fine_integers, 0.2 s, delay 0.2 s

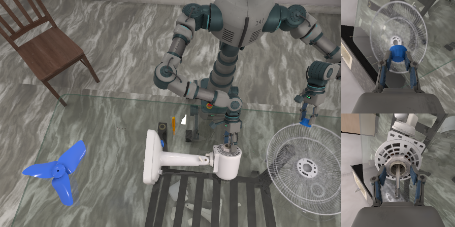R 585 -39 147, 67 3 -74, -70 -31 -64, 58. L 498 272 278, 57 5 -82, -71 -46 -53, 33. Base. Camera 938 -279 1204, -44 -4 -90, -4 100 -2
58530,-3907,14701,-20945,14995,-7758,5821,49754,27229,27849,-23199,13817,-6842,3257,0,0,0

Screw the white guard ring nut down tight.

58622,-4442,14362,-12620,21241,-4569,4857,49742,27131,27889,-23185,13815,-6830,2297,-5,-13,-3
